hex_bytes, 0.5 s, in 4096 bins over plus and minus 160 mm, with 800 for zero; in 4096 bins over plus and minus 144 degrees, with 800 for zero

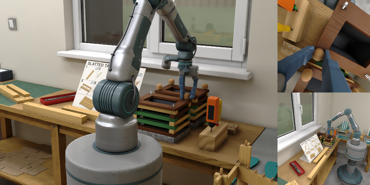R 214 463 1621, -1 100 -1, -93 0 36, 30. Base. Camera 647, 0 27 96, 100 0 0

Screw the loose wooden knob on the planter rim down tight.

7507A47F8804803B60C88800800800
